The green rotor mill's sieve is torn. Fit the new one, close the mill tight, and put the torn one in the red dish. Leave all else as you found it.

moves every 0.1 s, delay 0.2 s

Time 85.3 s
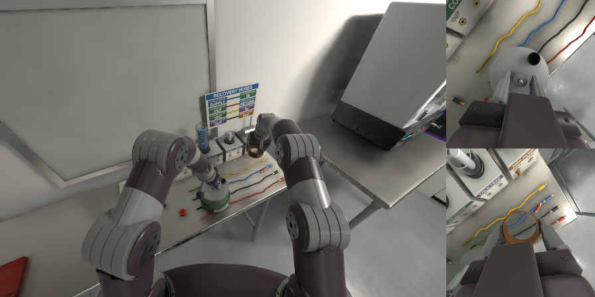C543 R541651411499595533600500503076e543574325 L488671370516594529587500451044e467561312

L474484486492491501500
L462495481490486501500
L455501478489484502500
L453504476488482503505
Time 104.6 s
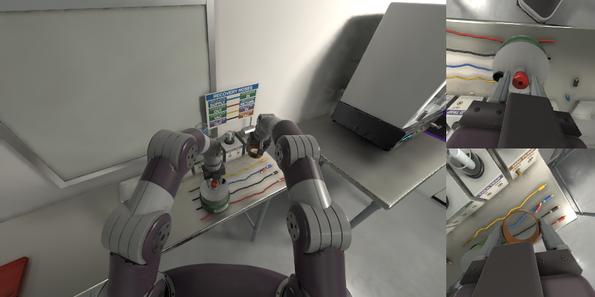C543 R541652411499595533600500503076e543575325 L487669369500600500410500456043e471567318

L500499499500445500500
L499499499499446500500
L499500499499446500500
L500500499500445501500
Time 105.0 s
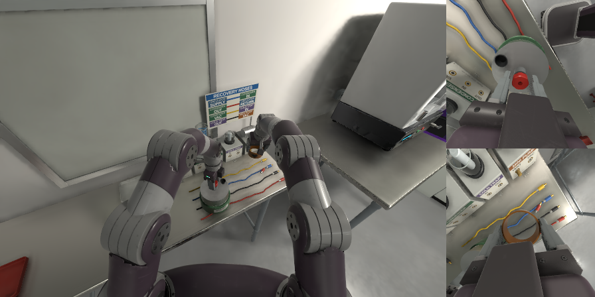C543 R541652411499595533600500503076e543575325 L487669369500600501472501404043e471566318

L500499499500445501500
L500499499500446500500
L500499498500446500500
L499499498499446500500
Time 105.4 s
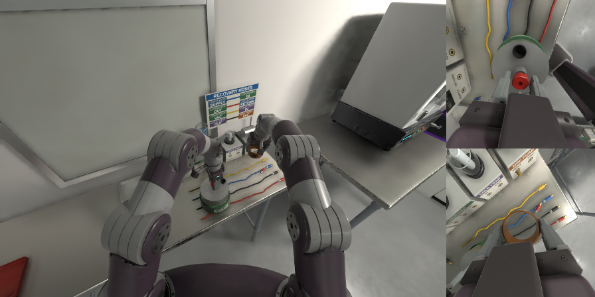C543 R541652411499595533600500503076e543575325 L487669369500600500552501415043e471567318

L499499499499445500500
L500499499500445500500
L500499499500446500500
L500499499500446500500
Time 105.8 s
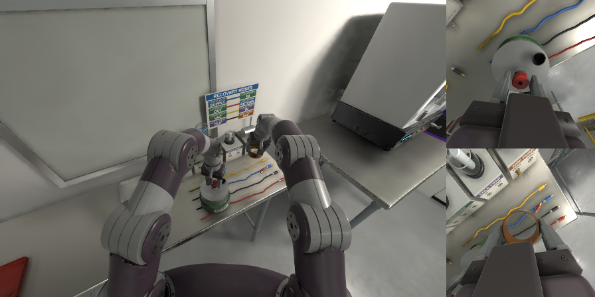C543 R541652411499594533600500503076e543575325 L487669369500600500598500481043e471567318

L500499499500445500500
L500499499500445500500
L499499499500446500500
L499499498499446500500
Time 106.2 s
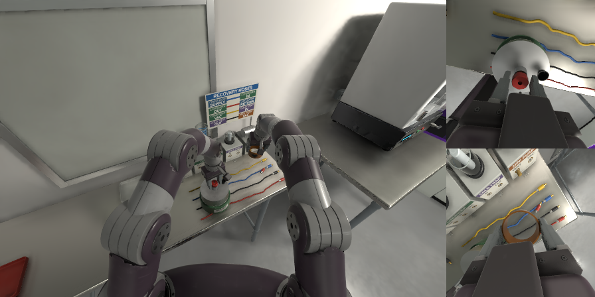C543 R541652411499595533600500503076e543575325 L487669369500600500580500560043e471567318

L500499498499446500500
L500499499500446501500
L500499499500445501500
L500499499500446500500
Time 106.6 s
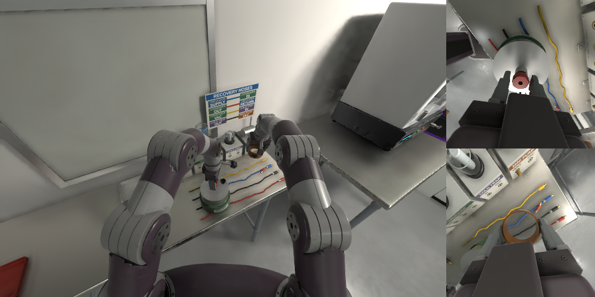C543 R541652411499595533600500503076e543575325 L487669369500600499510501600043e471567318

L499499499500445500500
L499499499500449501500
L500500499500469501500
L500500499500489500500
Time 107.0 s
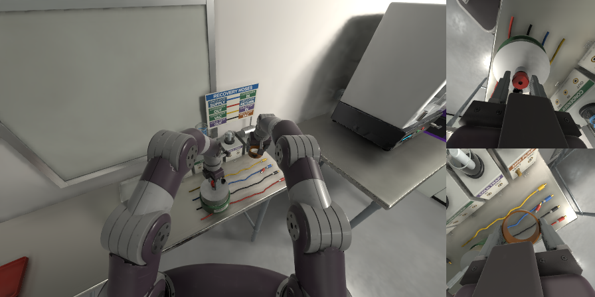C543 R541652411499595533600500503076e543575325 L487669369500600500433500574043e471567318

hold
L499499498500501500460
L499499498500501500460
L500499499500500500466
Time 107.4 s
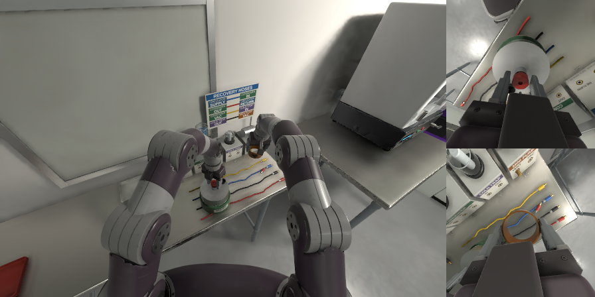C543 R541652411499595533600500503076e543575325 L487669369500600500414500552043e471567318

hold
L500499499501504500500
L500499499501523500500
L500499499500544499500
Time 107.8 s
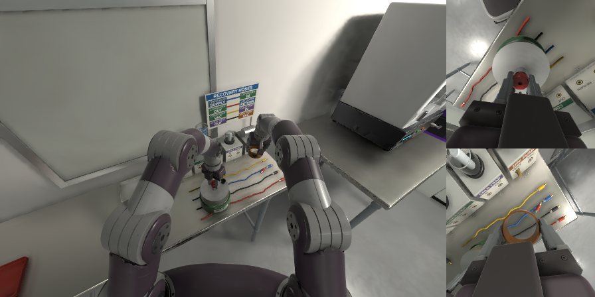C543 R541652411499595533600500503076e544575325 L487669369500600499415500552031e471567318

L500499499500553499500
L500499499500554500500
L500499499500554500500
L500499499500555499500
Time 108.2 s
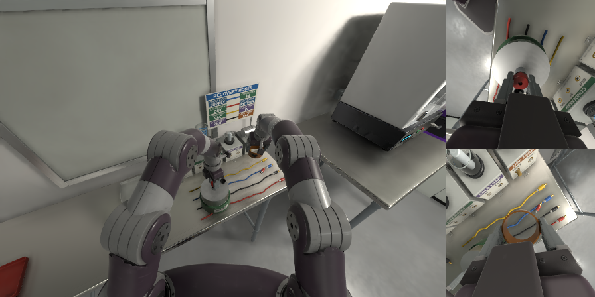C543 R541652411499595533600500503076e544575325 L487669369500600500455500589030e471567318

L500499499500555499500
L500499499501555499500
L500499499500554499500
L500499499500554499500
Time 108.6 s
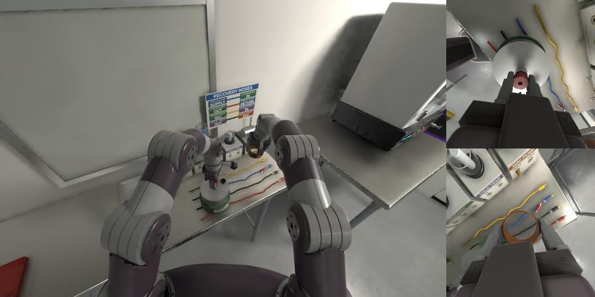C543 R541652411499595533600500503076e543575325 L487669369499600500536500593030e471567318

L500499499501555499500
L500499499501555499500
L500499499500554499500
L500499499500555499500
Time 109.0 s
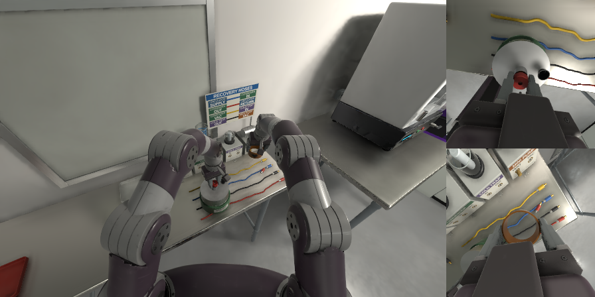C543 R541652411499595533600500503076e543575325 L487669369499600500593501536030e471567318

L500499499500555498500
L500499499500554498500
L500499499500554499500
L500499499500554499500
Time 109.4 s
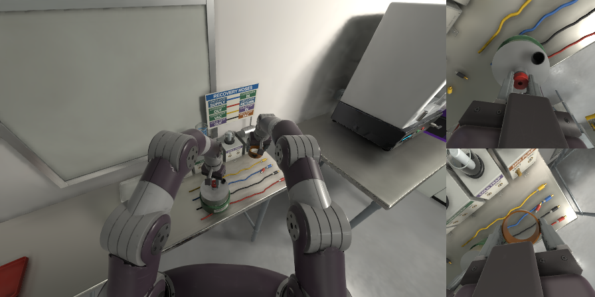C543 R541652411499594533600500503076e543575325 L487669369499600501589501455030e471567318

L500499499500555499500
L500499499500555499500
L500499499500554499500
L500499499500554499500
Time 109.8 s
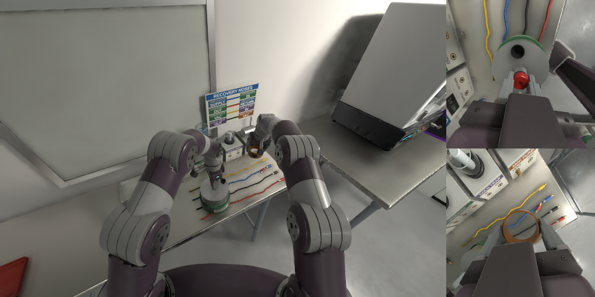C543 R541652411499595533600500503076e543575325 L487669369500600501527501404030e471567318

L500499499500555499500
L500499499500555499500
L500499499500555499500
L500499499500554499500
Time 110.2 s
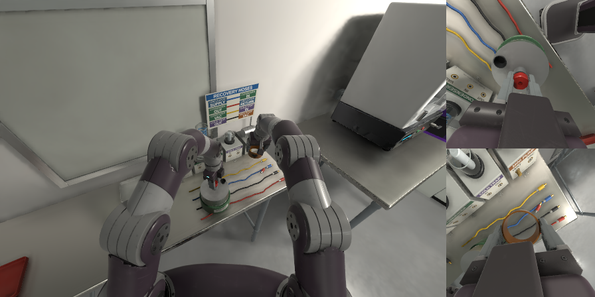C543 R541652411499594533600500503076e543575325 L487669369500600500447500415030e471567318

L500499499500554499500
L500499499500551499500
L500499499500532499500
hold
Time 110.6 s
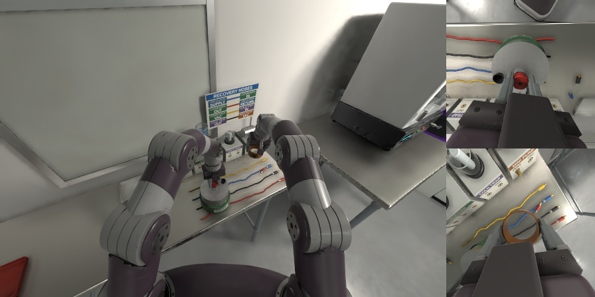C543 R541652411499595533600500503076e543575325 L487669369499600500402499482030e471567318

hold
hold
L500499499500500499513
hold
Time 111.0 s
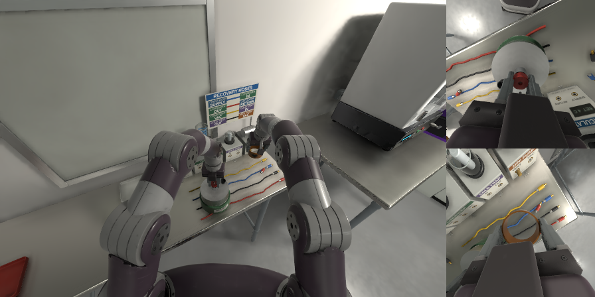C543 R541652411499595533600500503076e543575325 L487670369499600500401499510030e471567318

hold
hold
L500499498500487500500
L500499498500465500500
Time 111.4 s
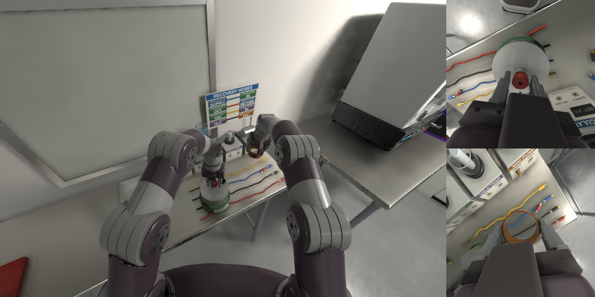C543 R541652411499595533600500503076e543575325 L487669369500600500401500510043e471567318

L500499499500451500500
L499499499500446500500
L499499499499445500500
L500499499499445500500
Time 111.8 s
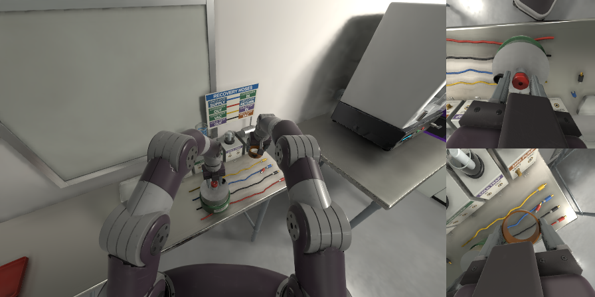C543 R541652411499595533600500503076e543575325 L487669369500600500406500466043e471567318

L500499499500446501500
L500499499500446501500
L500499499500446500500
L499499499499446500500
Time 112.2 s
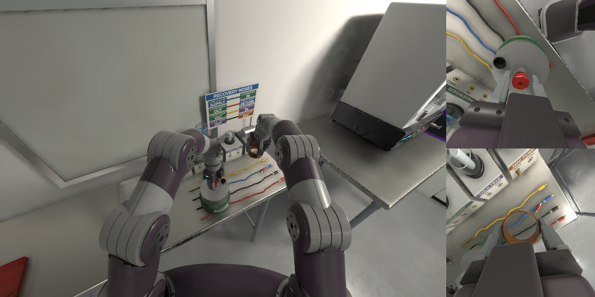C543 R541652411499595533600500503076e543575325 L487669369500600500462500407043e471567318

L499499499499445500500
L500499499500445500500
L500499498500446501500
L499499498499446501500
